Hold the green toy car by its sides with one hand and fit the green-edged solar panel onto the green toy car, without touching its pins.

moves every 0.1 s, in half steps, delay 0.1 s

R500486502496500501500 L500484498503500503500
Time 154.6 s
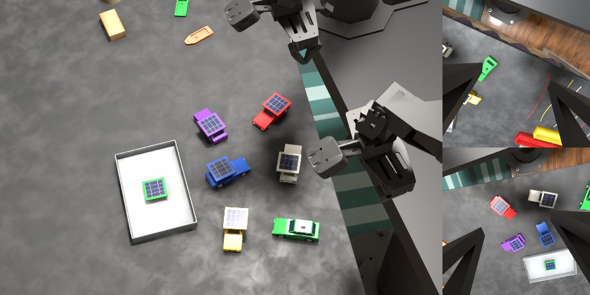C557 R521739448500600501527501404066 L548745385501600499527499404066

R484498496497500505500 L500484498504504509500
R460514487495500513500 L497486497506508520500
R429536472493502521500 L492498500506514530500
R399558457491502529500 L487504501507520541500
R383568447491504533500 L483514504506522546500
R374566443490504537500 L478524505505524550500
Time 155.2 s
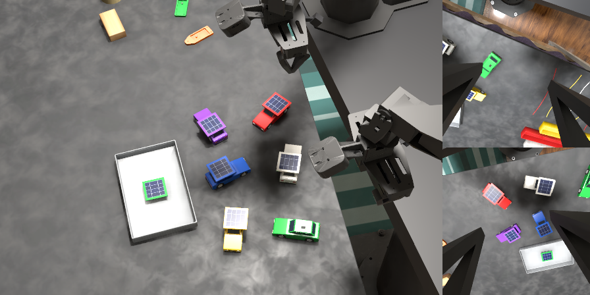C557 R510744444490599498527501404066 L546750385489599499520501402066

R370564440487504538500 L476528507505524550500
R369560437487504540500 L475530509505526550500
R365556437485504540500 L473530510505524550500
R365556437485504540500 L473532510505524550500
R365556437487504540500 L473542512504526548500
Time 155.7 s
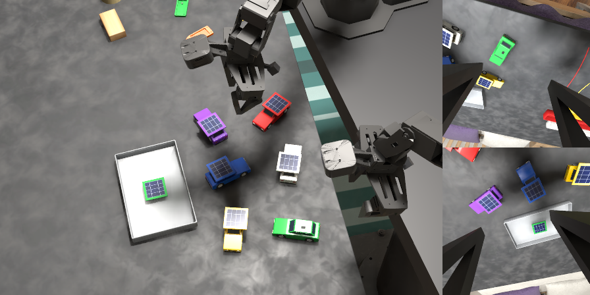C557 R487759433466594493524501403066 L541762386461592502504504400066

R367556437487504540500 L475554513500526547500
R369560437487504538500 L475566513498528545500
R370564440487502538500 L477578513499526541500
R382572449489502532500 L477590511497524532500
R403580460490502526500 L477590509498518520500
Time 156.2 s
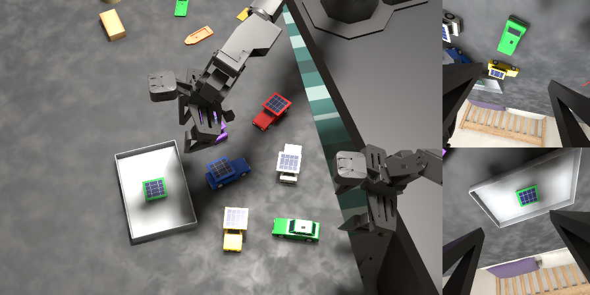C557 R463773422445583488521500402066 L535775388437577509489503401066

R430578472 L482576508497512512500
R457568482 L485558505
R476544488497498505500 L489538502
R488518491 L492520500
R491500494 L496508501
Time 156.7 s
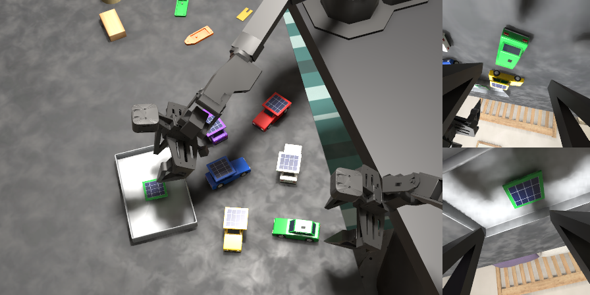C557 R453790418439578487521500402066 L532789389433573512483501401066

hold
hold
hold
R493486494 L498498502
R492494480498494508500 L496510507500506502500
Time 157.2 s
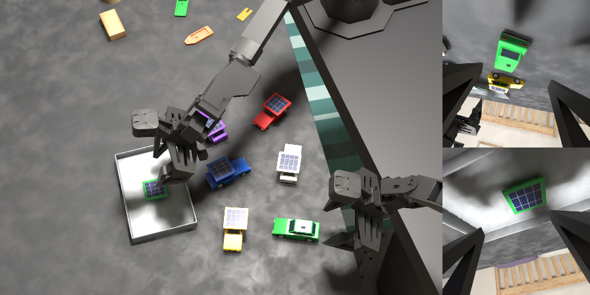C557 R453791418439578487521500402066 L532790389433573512483500401066

R491502465499488514500 L495522513500510502490
R488510454498484516500 L487534520499514504500
R488516454498486516500 L483538523501514504500
R485514466 L479534520501510504500
R487506477 L478524517
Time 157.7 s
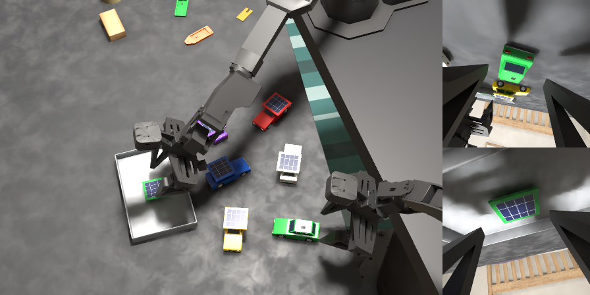C557 R451796414435575484528504404066 L531795392433573515477499403056

R489494485 L480510514
hold
hold
R492478490
hold
hold
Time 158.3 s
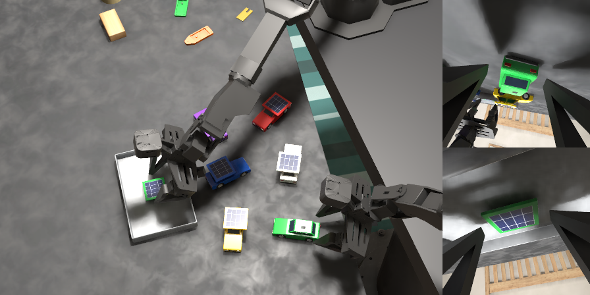C557 R450799412435574484529504404066 L529799393433572516475499403056

R492484492 L493498505502500502500
R490490492497498505500 L495506503
R490492492 L495508503500500502500
hold
hold
hold
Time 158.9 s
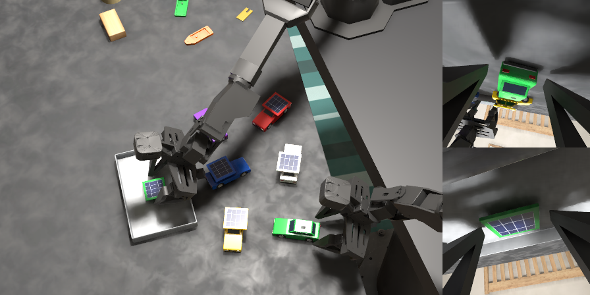C557 R450800412434574484529505405066 L529801392433573516475498403056

hold
R493478494495500503460 L497492503502500502460
R493478494495500503460 L497492503502500502460
R493478494495500503460 L497492503502500502460
R493478494495500503490 L497492503502502502490
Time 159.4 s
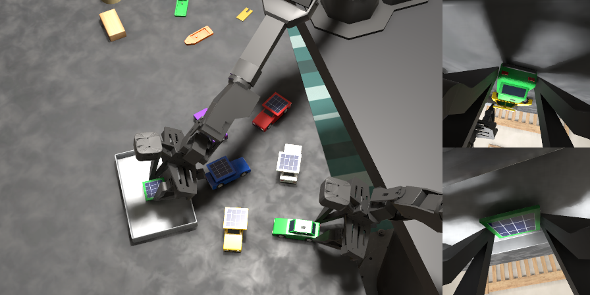C557 R450800412434573484530505405044 L529801392433572516476498403034

R493478494495500503490 L497492503502502502490
R493478494495500503490 L497492503502502502490
R493472494
R492430490490500508500 L503492507500506500500
R493386486486498509500 L509490512502510500500
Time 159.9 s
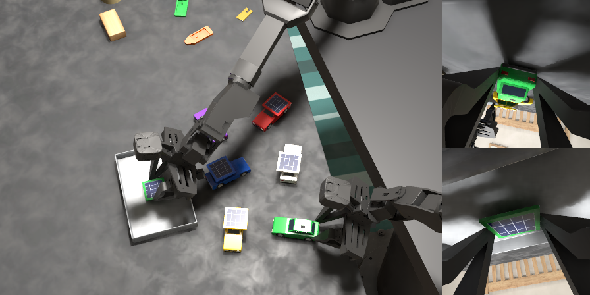C557 R450800412434573483530505405044 L529801393432572516475498403034

R508352483494484507500 L514486520502518500500
R527330479506468501500 L519480527503522503500
R545342482520454494500 L523478534505526503500
R559374483527446488500 L525478536505526503500
R568400482528442484500 L521478533505522503500
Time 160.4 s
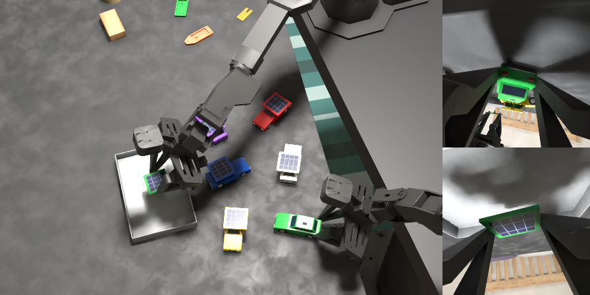C557 R454789411440578481546514412044 L531801395434572522465498406034

R570412481527440481500 L518478529504518501500
R575416478522436483500 L513478523
R577416478519434482500
R579420475514432483500
R581424475510430482500
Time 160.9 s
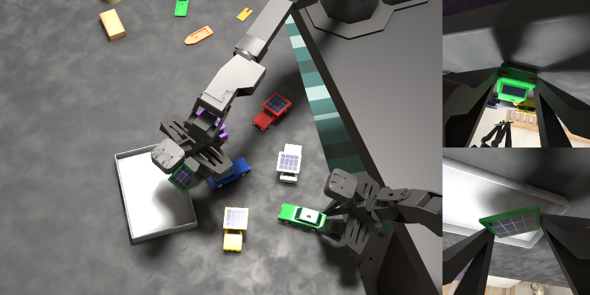C557 R469787410463591482581521445044 L532801397437572527458497409034

R582436473506428481500
R584450472505426479500
R584456472501426478500
R584466472497424477500 L506478518505506503500
R586476474495424478500
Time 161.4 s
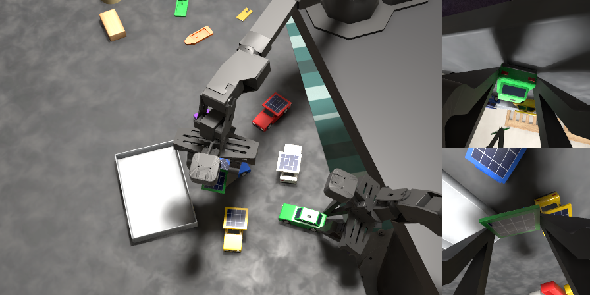C557 R485784406489597479599510493044 L533801397437573527458498409034

R583482476491424477500
R583484476488426479500
R579480475484426480500
R579478477480426481500
R579478477476426480500
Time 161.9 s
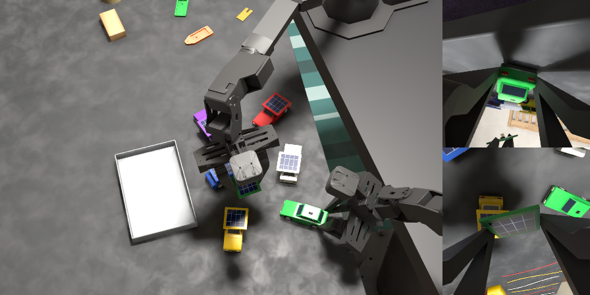C557 R500784403516596476590496543044 L533801399437572529457498410034

R581480479472428479500
R582482482470428479500
R580482483466430480500
R579488485465432482500
R575506484467440482500 L499480506
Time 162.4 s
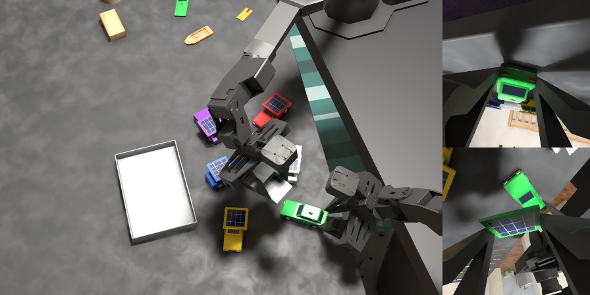C557 R515783400540588473558498581044 L533801399437572529457498410034

R569526483473448486500
R555540486482466490500
R540546488
R523534491
R512518492497498497500
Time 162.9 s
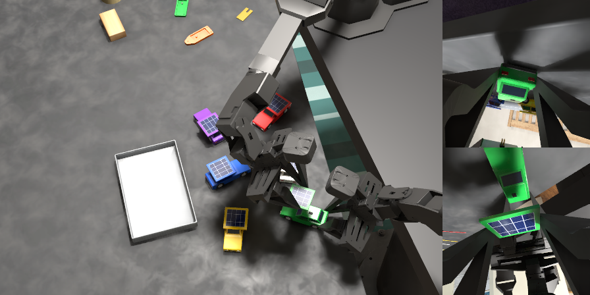C557 R525789397554581475534507594044 L533801399437572529457498410034

hold
hold
hold
hold
R510498492500500502500
R515506487501500504500
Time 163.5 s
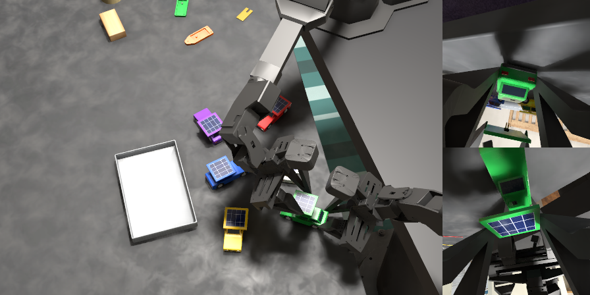C557 R526792397554580475534507594044 L533801399437572529457498410034

R522510484505500507500
R520508484505500507500
R514498485
hold
hold
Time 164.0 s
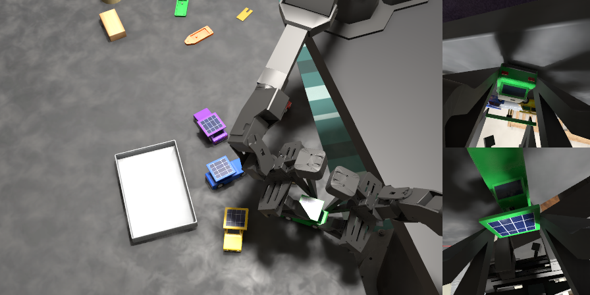C557 R529796396552583479533503594044 L533801399437572529457498410034

hold
hold
R500488490496498501500
R500494490494498499500
hold
R502492492
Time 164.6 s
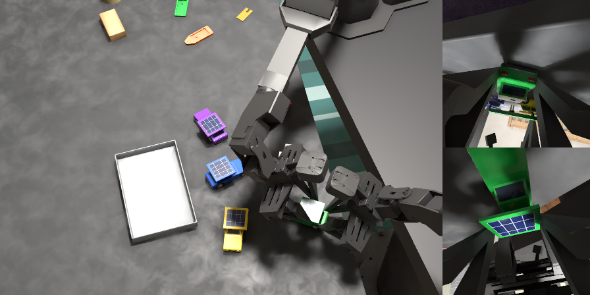C557 R529797396553582479533503594044 L534801399437572529457498410034

hold
hold
R499486494498500502500
R501486496499500504500
hold
hold
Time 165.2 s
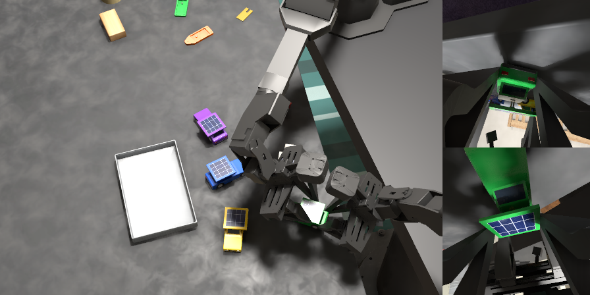C557 R530797396552583480532503595044 L534801399437572529457498410034

hold
hold
R497494497500500502500
R494508501
R493522505502502500500
R490534510504502501500
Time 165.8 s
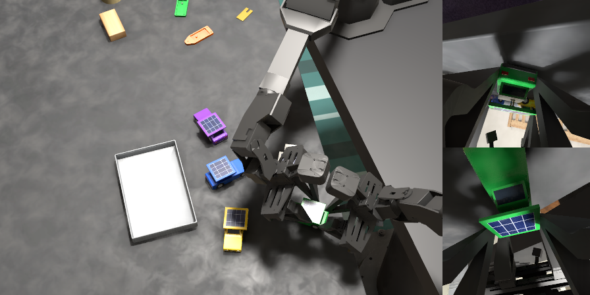C557 R530798396552583480532503595044 L534801399437572529457498410034

R485546511506502501500
R482554514507502504500
R482554514
R482552514
hold
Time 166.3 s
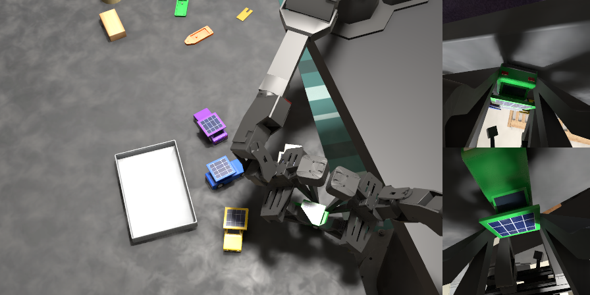C557 R530799396553583480533503594044 L534801398437572529457498410034

hold
R488520508503500503500
R494498501500500502516
R494492499
R497480495496500501500
hold
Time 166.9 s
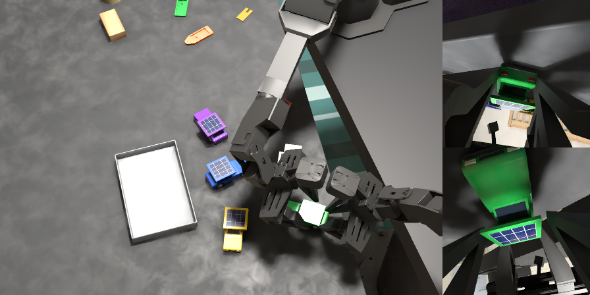C557 R529801396552583481533501594060 L534801399437572529456498410034

R497470493
R486436497
R471396502
R458356505
R451336507
R458344505
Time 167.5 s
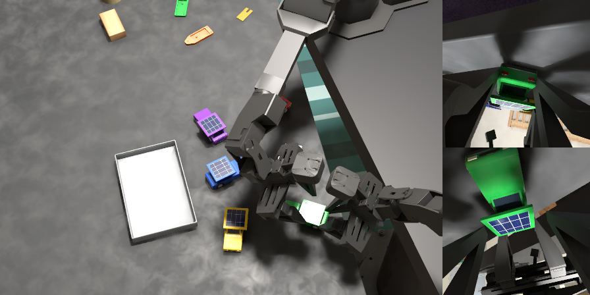C557 R527796398554583483532499595060 L534801399437572529456498410034

R469364501 L497478505503500503522
R482392498
hold
hold
L499472506
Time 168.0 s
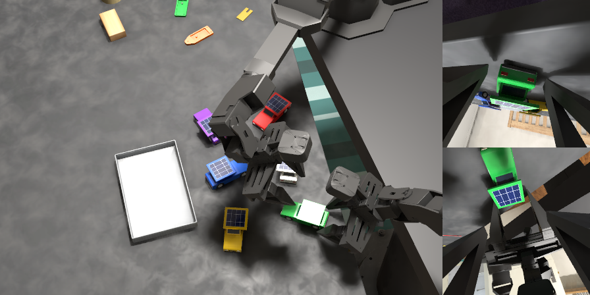C557 R522783399554583483532498595060 L534802398437573529456498410056

L515446499
L533412491
L545374483
L547356482
L538372486
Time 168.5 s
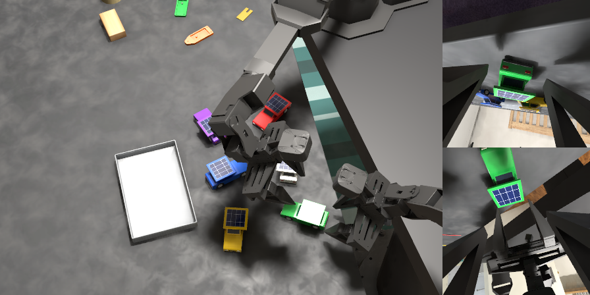C557 R522783399554583483532498595060 L538794396438573528455496411056

L529400490
L515432495
L509452498
hold
hold
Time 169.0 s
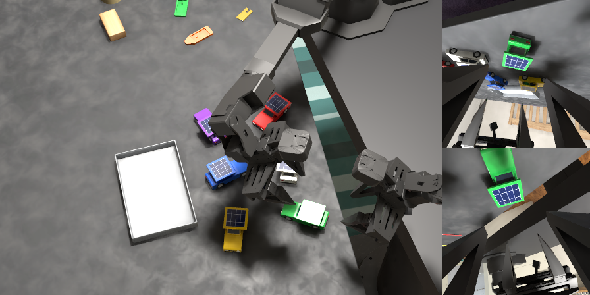C557 R522783399554583483532498595060 L543782395438573528456498410056

hold
hold
hold
hold
hold
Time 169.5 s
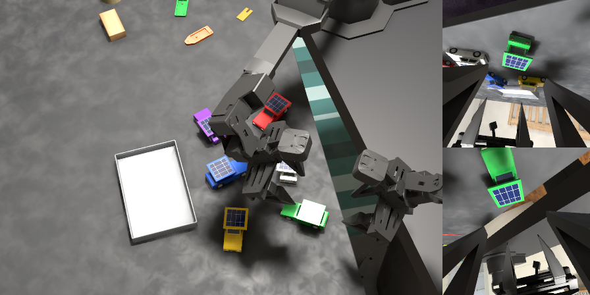C557 R522782399554583483532498595060 L543782394438573528457498410056

hold
hold
hold
hold
hold
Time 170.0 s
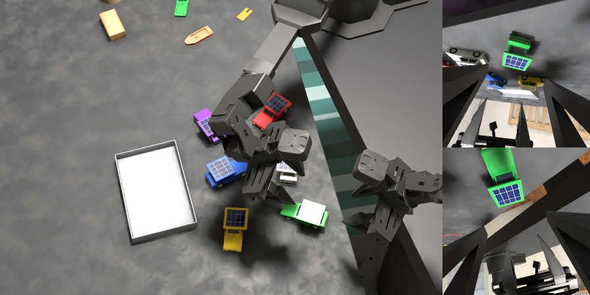C557 R522782399554583483532498595060 L543782394438573528457498410056

done
